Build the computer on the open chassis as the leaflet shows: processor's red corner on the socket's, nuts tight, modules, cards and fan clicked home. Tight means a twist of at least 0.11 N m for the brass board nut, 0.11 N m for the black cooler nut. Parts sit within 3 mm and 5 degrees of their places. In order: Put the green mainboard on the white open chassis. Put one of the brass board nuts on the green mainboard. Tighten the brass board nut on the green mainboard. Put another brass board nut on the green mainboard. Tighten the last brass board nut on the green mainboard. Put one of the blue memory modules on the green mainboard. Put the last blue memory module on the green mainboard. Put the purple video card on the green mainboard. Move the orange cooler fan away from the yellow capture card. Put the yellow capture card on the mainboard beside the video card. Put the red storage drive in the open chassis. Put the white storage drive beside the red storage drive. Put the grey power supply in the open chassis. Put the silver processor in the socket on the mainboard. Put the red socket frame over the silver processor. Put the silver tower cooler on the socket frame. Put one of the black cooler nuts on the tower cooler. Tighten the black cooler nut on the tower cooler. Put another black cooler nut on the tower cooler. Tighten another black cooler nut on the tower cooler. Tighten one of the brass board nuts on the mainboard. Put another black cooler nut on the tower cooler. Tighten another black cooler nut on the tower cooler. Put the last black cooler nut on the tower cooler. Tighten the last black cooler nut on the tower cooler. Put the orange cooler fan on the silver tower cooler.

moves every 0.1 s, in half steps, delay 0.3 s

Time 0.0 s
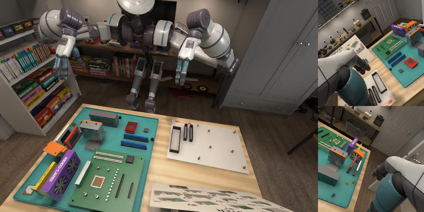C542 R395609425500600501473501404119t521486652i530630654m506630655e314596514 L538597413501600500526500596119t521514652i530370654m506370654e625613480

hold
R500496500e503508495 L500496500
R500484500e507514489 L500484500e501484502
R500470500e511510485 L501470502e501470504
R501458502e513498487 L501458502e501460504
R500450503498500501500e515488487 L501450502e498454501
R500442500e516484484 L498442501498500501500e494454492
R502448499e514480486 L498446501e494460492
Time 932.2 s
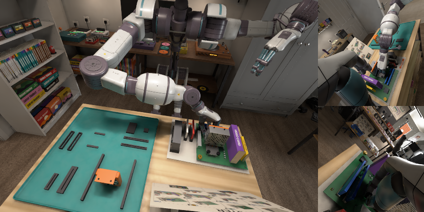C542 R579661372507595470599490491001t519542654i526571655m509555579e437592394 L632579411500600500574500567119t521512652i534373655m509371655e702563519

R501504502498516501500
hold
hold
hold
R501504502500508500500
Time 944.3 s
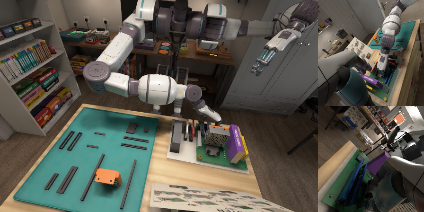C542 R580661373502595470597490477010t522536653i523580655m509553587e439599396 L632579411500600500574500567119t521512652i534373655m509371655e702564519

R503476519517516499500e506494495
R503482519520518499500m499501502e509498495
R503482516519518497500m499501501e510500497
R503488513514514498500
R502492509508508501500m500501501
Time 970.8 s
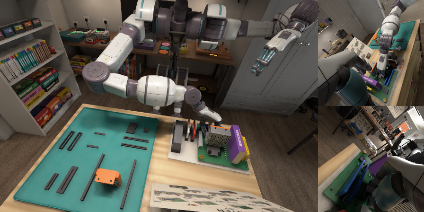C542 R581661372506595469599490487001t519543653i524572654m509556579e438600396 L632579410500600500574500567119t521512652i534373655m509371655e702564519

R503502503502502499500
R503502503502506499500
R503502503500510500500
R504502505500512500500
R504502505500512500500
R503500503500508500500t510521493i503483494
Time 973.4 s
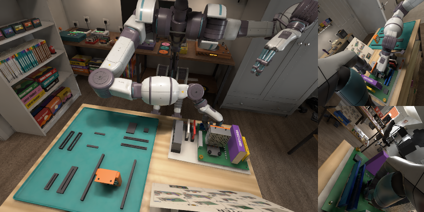C542 R582661373501595469594489468000t533558649i525569653m509556578e442609398 L632579411500600500574500567119t521512652i534373655m509371655e702564519

Rt488478505
Rt488486502i499505501m500500503
R499502498500494503500t495495501m500500503
R501500502499488506500t499500500
R500498503501490504500m500500503
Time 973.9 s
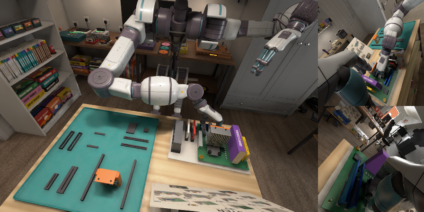C542 R581661372500595469594489468009t523537653i523578656m509554588e441609399 L632579410500600500574500567119t521512652i534373655m509371655e702564519

Rt501502500m499500503
hold
R500502500500498500500
Rt501501500
hold
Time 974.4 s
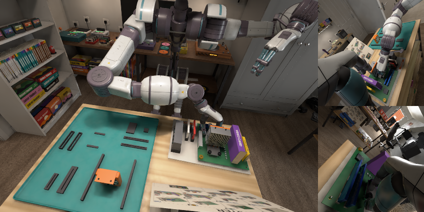C542 R581661372500595469596492473010t521536653i523580655m509554593e441606397 L632579411500600500574500567119t521512652i534373655m509371655e702564519

R500498500
R500490500
R500476500
R500462500
R500450500
R500456500e500468487
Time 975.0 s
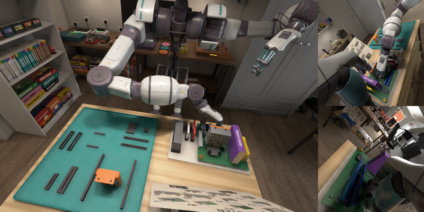C542 R581660372500595469596492474009t521537653i523580655m508554593e441605397 L632579410500600500574500567119t521512652i534373655m509371655e702564519

R500470500
R500484500
R500494500
hold
hold
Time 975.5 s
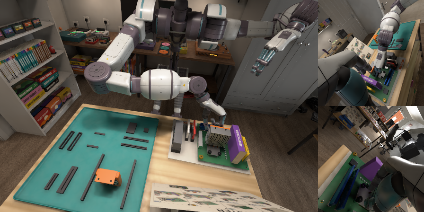C542 R581650372500595469596492474009t521537653i523580655m508554593e441599394 L632579411500600500574500567119t521512652i534373655m509371655e702564519

R500482500
R500460500t500496500i499504500
R495434497t500493500i499507500
R488420492t500490500i499510500
R470422483503500500500t500489500i499511500e474438493
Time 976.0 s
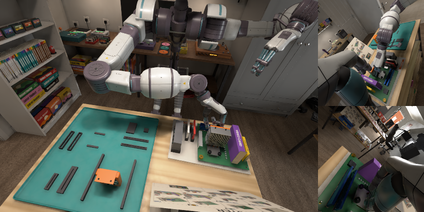C542 R581647372500595469596492474009t521537653i523580655m508554593e441598394 L632579410500600500574500567119t521512652i534373655m509371655e702564519

R453436472506500501500t500488500i499512500
R434458461506498501500t500488500i499512500
R420476455507498502500t500488500i499512500
R410490448507498502500t500488500i499511500
R407494445508498501500t500488500i500511499
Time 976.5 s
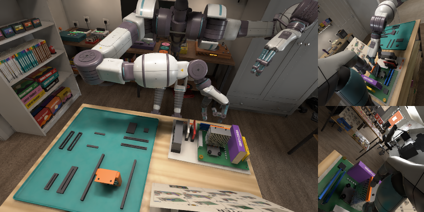C542 R574628368500596471596492474031t521523653i522595656m508554593e435585392 L632579411500600500574500567119t521512652i534373655m509371655e702564519

R405500446508496501500t500488500i500510499e431478539
R407500445508496501500t500489500i500511500e438478539
R407500445508498501500t500489500i500511500e446484538
R406500443508498501500t500490500i500508500e451490535
R404502445507498502500t500494500e457494533
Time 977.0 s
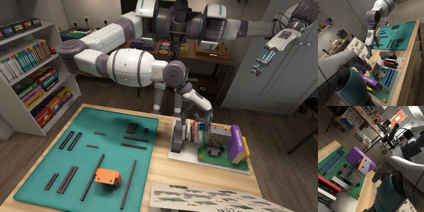C542 R549626354500597477597495477058t521505653i521612655m508554593e416578402 L632579410500600500574500567119t521512652i534373655m509371655e702564519

R405500446507498502500e463498531
R405498446508498501500e471498527
R407500445508498501500e475500523
R407502445507498502500e481500518
R407502445507498502500e486502514
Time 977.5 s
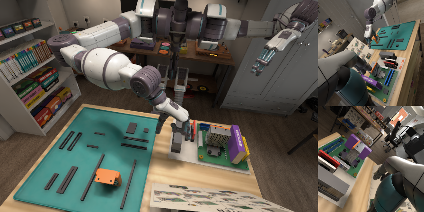C542 R523626340500599484598496479074t521494653i521622655m508554593e403576411 L632579410500600500574500567119t521512652i534373655m509371655e702564519

R404498445507498502500e489500509
R404502445507498502500e494500505
R407500445507498502500
R407498445507498502500
R405502446507498502500
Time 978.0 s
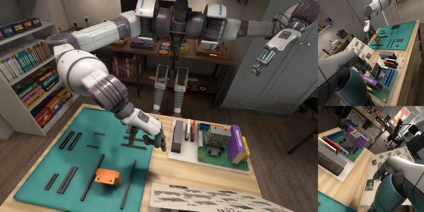C542 R498626325500600491598498481074t521494653i521622655m508554593e398576416 L632579411500600500574500567119t521512652i534373655m509371655e702564519

R408504446507498502500e514494486
R414514450507498502500e519496482
R423524455506498501500e523502478
R443542467504498502500e521512482
R462548477e517514486
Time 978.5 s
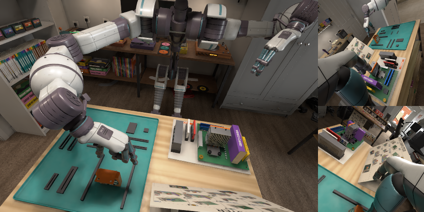C542 R470627310501600498599499484074t521494653i521622655m508554593e401576414 L632579411500600500574500567119t521512652i534373655m509371655e702564519

R483546489
R495532497500500503500
R500518500
hold
hold
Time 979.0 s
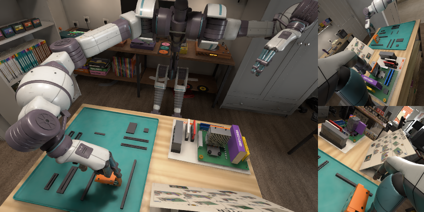C542 R461637304501600500599499485074t521494653i521622655m508554593e404580411 L632579410500600500574500567119t521512652i534373655m509371655e702564519

hold
R504512507
R507526515500498500500
R510542521
R509548524502498499500
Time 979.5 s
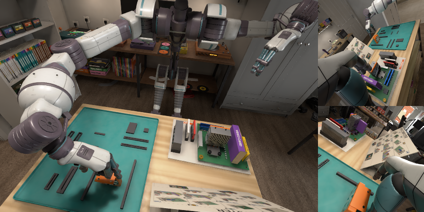C542 R461639304500600500599500485074t521494653i521622655m508554593e405581411 L632579410500600500574500567119t521512652i534373655m509371655e702564519

R506548516
R504538505e500512503
R503528500
R500520500
R500510500
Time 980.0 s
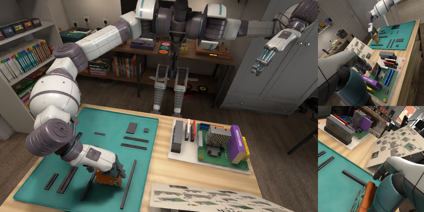C542 R463650309500600501599500487074t521494653i521622655m508554593e403586414 L632579411500600500574500567119t521512652i534373655m509371655e702564519

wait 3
Rt500501500
Rt500504500i500496500
Rt500504500
Rt500504500
Rt500504500i500498500
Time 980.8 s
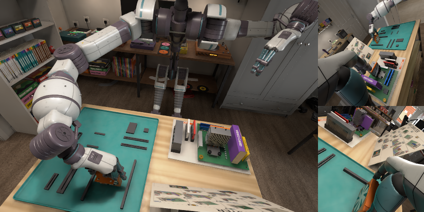C542 R463654309500600501599500487074t521494653i521622655m508554593e404588414 L632579411500600500574500567119t521512652i534373655m509371655e702564519

Rt500504500i500497500
Rt500504500
Rt500503500i500497500
Rt500498500i500497500
hold
Ri500498500
Ri500497500
Rt500499500
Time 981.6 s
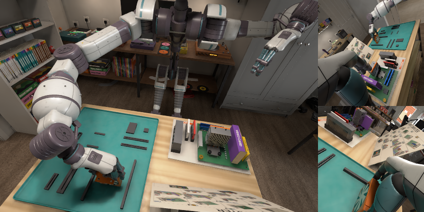C542 R463654309500600501599500487062t521501653i521613655m508554593e404588414 L632579411500600500574500567119t521512652i534373655m509371655e702564519

Ri500502500
Rt500506500i500497500m501500499
Rt501516501i501487501m501500496
Rt501525501i502476500
Rt501525500i502475499m500500496
R500498500t501526500i502474499m500500496
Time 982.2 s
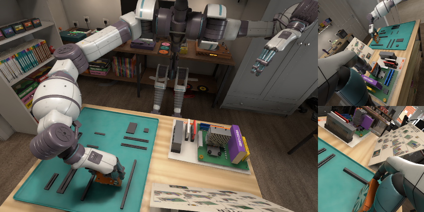C542 R463654309500600501599500487061t521501654i521611655m508554593e404588414 L632579411500600500574500567119t521512652i534373655m509371655e702564519

R500488500m500500496
R500476500t501526499m500500496
R500472500m500500496
R500478500
R500488500m500500496
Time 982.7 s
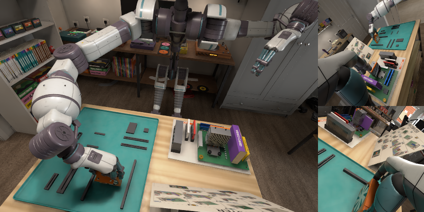C542 R463652309500600501599500487058t521503654i521609655m509554586e404587414 L632579410500600500574500567119t521512652i534373655m509371655e702564519

hold
hold
R501480502m500501498
R501456502
R500424500e492462499
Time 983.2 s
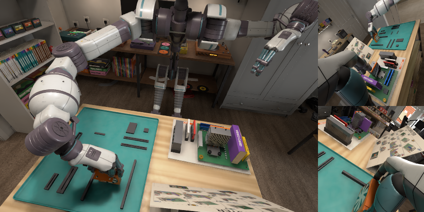C542 R463648309500600501599500487058t522504654i521610655m509554581e403586414 L632579410500600500574500567119t521512652i534373655m509371655e702564519

R500404500e492452496
R500390500e493448495
R501392502e496452495
R508396504e498454494
R519408507e499458496
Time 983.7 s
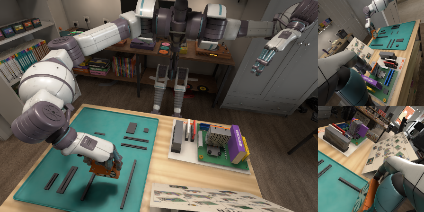C542 R463631309500600500599500487058t522504654i521610655m509555579e401579414 L632579410500600500574500567119t521512652i534373655m509371655e702564519

R538426518
R557438525
R580464537
R595482545e502492499
R602494547e503494497
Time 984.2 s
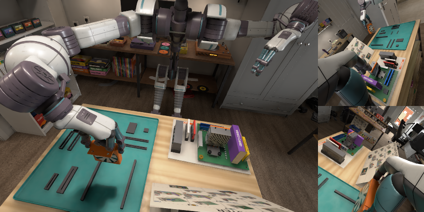C542 R469606312500600501599500487058t522504654i521610655m509555579e400567413 L632579410500600500574500567119t521512652i534373655m509371655e702564519

R601498546500502500500e508496494
R602502547e512500490
R602498547e517498486
R602500547500500497500t500525500i503474499m500501500e520498483
R602500547e525496479
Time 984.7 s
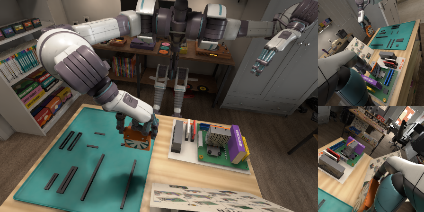C542 R498603325499600501599501486058t522504654i521610655m509555579e402565411 L632579410500600500574500567119t521512652i534373655m509371655e702564519

R602498547e529494476
R604500549e534494472
R602500547499502498500e538494471
R602498547e542492470
R602498547e548490467
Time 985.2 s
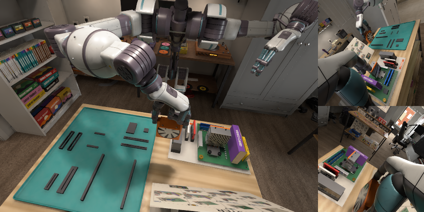C542 R523603337499600501599501485059t521503654i522609655m509556579e408563406 L632579411500600500574500567119t521512652i534373655m509371655e702564519

R602502547502500499500e553490466
R602500547e556490467
R602498547499502498500e561488467
R601500549e564488467
R599500547e570486468
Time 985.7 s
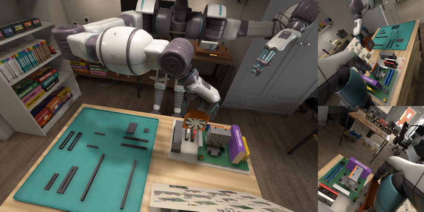C542 R550603349499600501599501484059t521503654i522609655m509556579e421561397 L632579411500600500574500567119t521512652i534373655m509371655e702564519

R593512545e568494472
R582522539e563502476
R564546530e550518482
R548564523e538532486
R529574513e520540493
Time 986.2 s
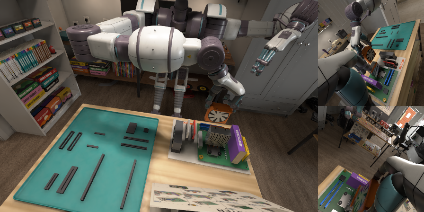C542 R577604362499600500599501483059t521503654i522609655m509556579e439557388 L632579411500600500574500567119t521512652i534373655m509371655e702564519

R512580505e509544498
R501580502e501544502
R498576501t502526499e498544504
R500558500
R500536500500502500500
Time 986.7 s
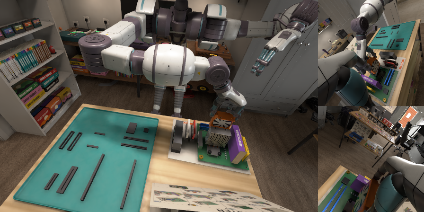C542 R586623366499600500599501483059t521503654i522609655m509556579e448565385 L632579410500600500574500567119t521512652i534373655m509371655e702564519

R500518500
R500504500
hold
hold
hold
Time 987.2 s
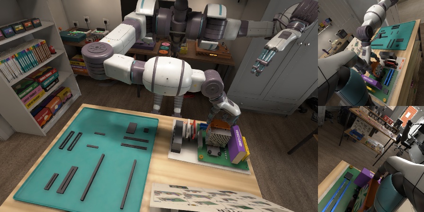C542 R586634366499600501598501482059t521504654i522610655m509556579e448573386 L632579410500600500574500567119t521512652i534373655m509371655e702564519

R499504498503500500500
R498508494506500501500
R498510494
R499510496503500500500
R499512498
R500512500
R500510500
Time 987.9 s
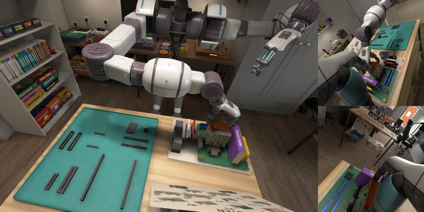C542 R586636365499600503598501483059t522504654i522610655m509556579e448575386 L632579410500600500574500567119t521512652i534373655m509371655e702564519

R500510500
R499510498
R500500500
hold
hold
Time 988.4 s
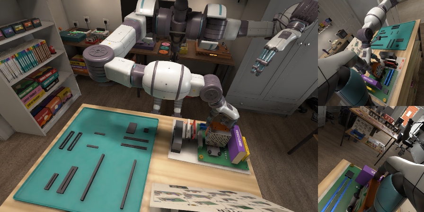C542 R586638365499600503598501483059t522504654i522610655m509556579e448576386 L632579411500600500574500567119t521512652i534373655m509371655e702564519

hold
hold
hold
R499504498
R499508498
R499512498
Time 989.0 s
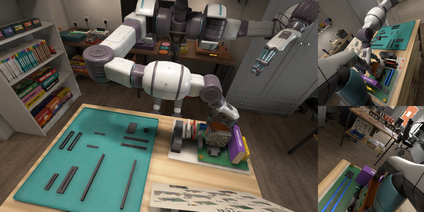C542 R586638365499600503598501483059t522504654i522610655m509556579e448576386 L632579411500600500574500567119t521512652i534373655m509371655e702564519

R499516498
R499518498
R499522498
R499526498
R499526498
hold
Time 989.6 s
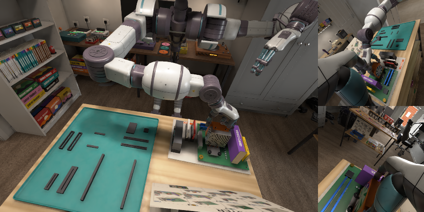C542 R586639365500600503598501483059t522504653i522610655m509556579e448577386 L632579411500600500574500567119t521512652i534373655m509371655e702564519

hold
R497520500t500513500i501487500
R497514500t499500500i500499500
R499510498t500499500i500500501
R499504498t500499500i500500501
R499498498t500499500
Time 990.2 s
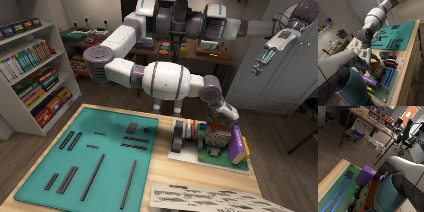C542 R586639365500600503598501483059t522503653i521610655m509556579e448577386 L632579411500600500574500567119t521512652i534373655m509371655e702564519

R498496501t500499500i501500500
Rt500495500i500504499m500500501
Rt500494500i500508499m500499506
Ri500509499m500498509
Ri500505500m500498509
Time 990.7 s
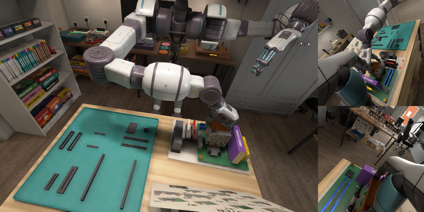C542 R586639365499600504598501483063t522501653i522613655m509556579e448577386 L632579411500600500574500567119t521512652i534373655m509371655e702564519

R500498500i500501500m500500507
R500482500t500497500i500502500m500500505
R500460500t500493500i500506499
R498430501t500492499i500508498e496456495
R494408505m500500501e492442496
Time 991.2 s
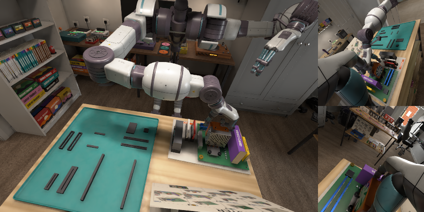C542 R586639365499600504598501483072t522495653i522621655m509554590e448577386 L632579410500600500574500567119t521512652i534373655m509371655e702564519

R483398517e481440503
R468402530503500500500e468446509
R449414542e449452517
R437434555
R426454564
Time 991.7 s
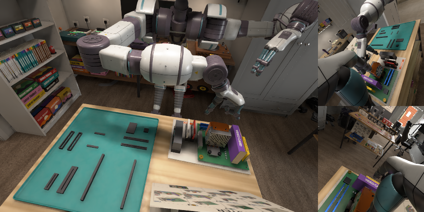C542 R583617368499600503598501483083t522487652i522626654m509554593e446566386 L632579410500600500574500567119t521512652i534373655m509371655e702564519

R421472568501500502500
R429486565e429488536
R440496556e437490534
R455502540
R471502524
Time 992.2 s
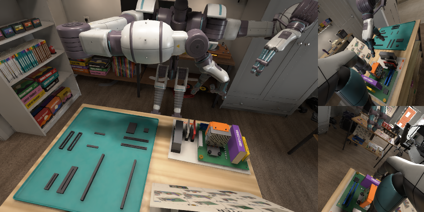C542 R565603384500600503598501482083t522487652i522626654m509554593e428557393 L632579411500600500574500567119t521512652i534373655m509371655e702564519

R488502510
hold
hold
hold
hold
